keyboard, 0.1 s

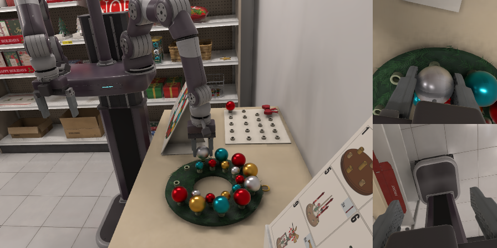R -458 355 830, 0 100 0, -100 0 9, 94. L 15 550 826, -1 100 1, 100 1 -4, 48. Base. Camera 616, -4 46 89, 100 8 0

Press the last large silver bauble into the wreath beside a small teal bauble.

L> a1 f3 x9
